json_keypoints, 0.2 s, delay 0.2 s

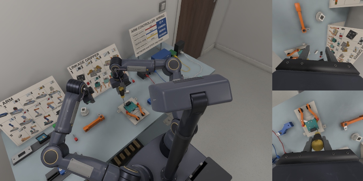R 497 -110 200, -3 1 -100, 29 96 0, 33. L 551 77 255, 34 -27 -90, 91 -16 39, 55. Base. Camera -112 228 1007, 52 -39 -76, -66 -75 -6
{"right": {"points": [501.4, -110.9, 320.4, 489.9, -135.0, 200.5, 505.0, -84.4, 200.5]}, "left": {"points": [510.2, 109.5, 363.2, 585.0, 71.4, 269.6, 516.6, 83.2, 240.4]}, "base": [0.0, 0.0, 0.000]}

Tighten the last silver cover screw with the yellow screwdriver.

{"right": {"points": [499.4, -113.0, 313.4, 492.6, -119.7, 193.4, 500.5, -101.2, 193.6]}, "left": {"points": [510.1, 109.6, 363.2, 585.0, 71.5, 269.6, 516.5, 83.3, 240.4]}}
